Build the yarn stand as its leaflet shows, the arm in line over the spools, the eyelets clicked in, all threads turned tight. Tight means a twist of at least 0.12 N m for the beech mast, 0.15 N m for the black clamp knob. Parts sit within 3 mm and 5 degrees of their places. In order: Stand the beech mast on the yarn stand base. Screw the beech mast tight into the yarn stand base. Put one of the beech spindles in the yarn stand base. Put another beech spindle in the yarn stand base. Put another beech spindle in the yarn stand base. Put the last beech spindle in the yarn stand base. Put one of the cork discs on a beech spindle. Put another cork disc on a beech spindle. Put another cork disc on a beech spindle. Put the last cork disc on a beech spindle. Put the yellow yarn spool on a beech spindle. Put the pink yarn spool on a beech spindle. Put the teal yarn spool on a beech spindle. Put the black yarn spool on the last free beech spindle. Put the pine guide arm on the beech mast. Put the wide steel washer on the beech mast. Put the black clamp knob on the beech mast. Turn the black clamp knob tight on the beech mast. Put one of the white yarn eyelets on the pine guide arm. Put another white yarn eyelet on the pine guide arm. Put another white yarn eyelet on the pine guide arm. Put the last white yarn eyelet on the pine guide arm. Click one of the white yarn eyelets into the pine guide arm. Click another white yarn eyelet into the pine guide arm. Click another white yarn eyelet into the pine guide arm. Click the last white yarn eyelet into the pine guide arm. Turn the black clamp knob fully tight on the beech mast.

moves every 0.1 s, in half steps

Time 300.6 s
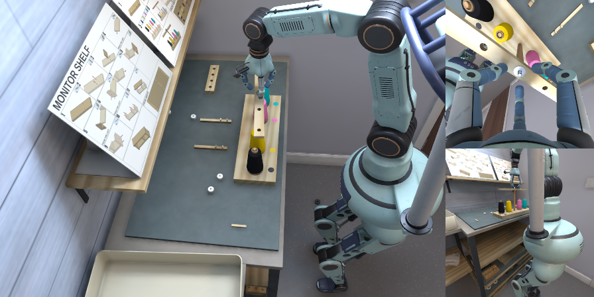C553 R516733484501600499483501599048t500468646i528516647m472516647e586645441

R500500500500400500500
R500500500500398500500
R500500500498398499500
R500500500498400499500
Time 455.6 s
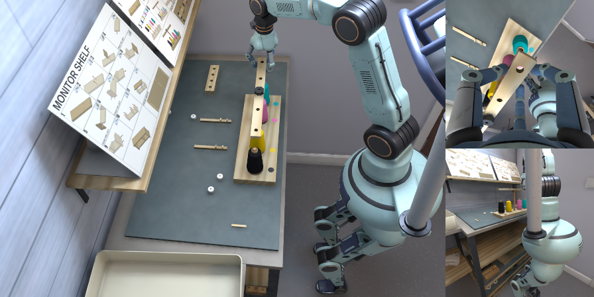C553 R522738521501600500599499487038t500470646i522514645m479514645e576652458

R502500501500502500500i477484487m523484486
R503502499500506500500t500525490i488485493m513485492
R504502500500508500500t500522492i501487499m499486500
R504502500500508500500t500519493i506488501m493487502
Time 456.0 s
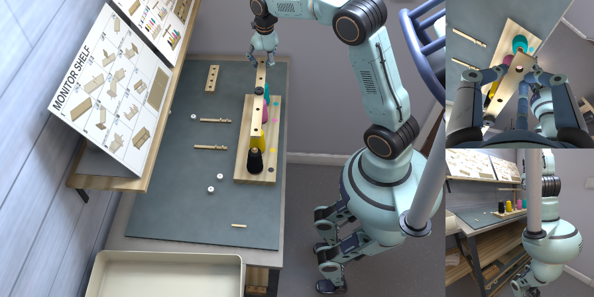C553 R523739521500600500599500484023t500470646i509512641m493512640e577652457

R504504500500508500500t500517494i510490502m488489503
R504504500500510500500t500514495i512494503m486493503
R504504500500510500500t500512496i512497503m485496504
R504504502500508500500t500510497i509499502m488497503
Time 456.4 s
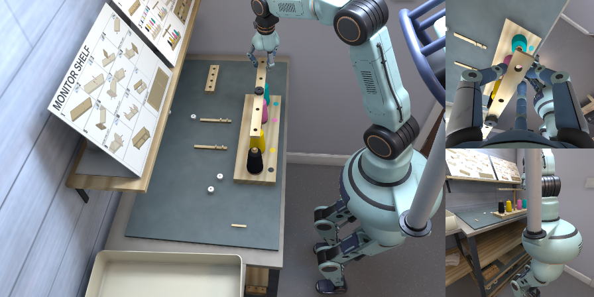C553 R523739521500600500597500478032t500469647i518511644m485513644e577652457

R504504502i505498501m493495501
Rt500513496i500496499m497491499
Rt500519493i494493497m502487497
Ri492492496m503486496
Rt500518494
R504502502501504498500i494493497m501486497
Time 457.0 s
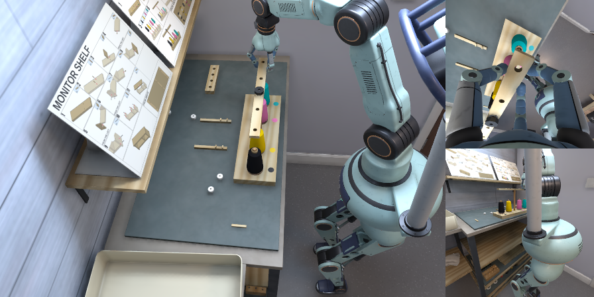C553 R524739521500600500597500476034t500469647i520510644m482513645e577651457

R505504503501508498500t500517494i496494498
R506504501499508497500
R508504502498506499500i497495498m500487497
Rt500516494i498495498m499488498
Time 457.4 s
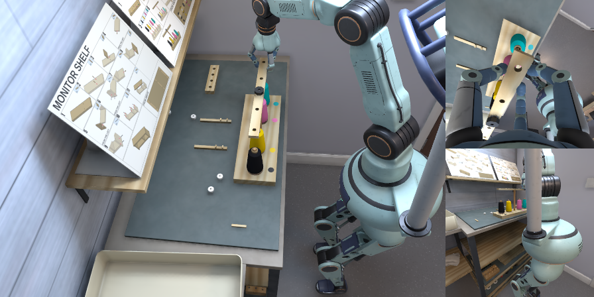C553 R524739521500600500596500473034t500469647i520510645m482513645e578651457

R504504502501504498500
Ri498495499m499489498
Rt500517494m499488498
Rt500513496m502494499
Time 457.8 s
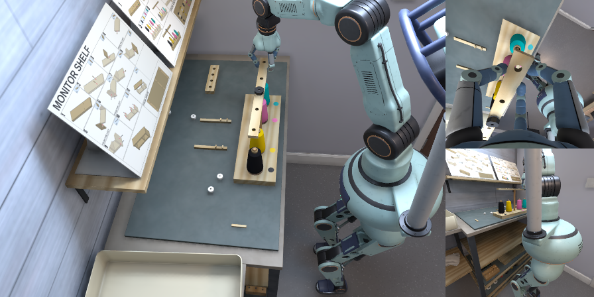C553 R525739521500600500596500472035t500469647i520510645m482513645e578651456

R500502504500494500500t500504499i499498500m500497500
R497500505500484500500t500499500i501500500m499500500
R496500505498482499500t500497500i503501500m497501500
R495500502498484499500t500495500i505502500m496503500
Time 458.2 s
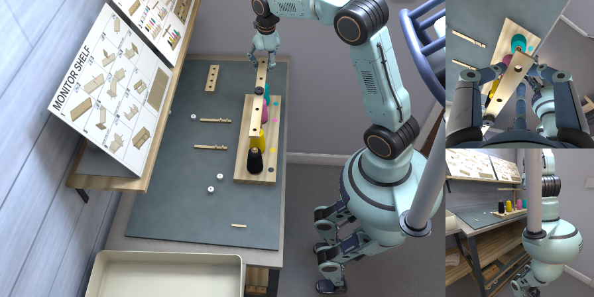C553 R524739521500600499598500483039t500466647i521512645m481514645e577652457

R496498500501490498500t500487500i516509501m485508501
R498494499t500490500i519510501m485507502
R500486500t500496499i518510500m487505501
R502478501i506504500
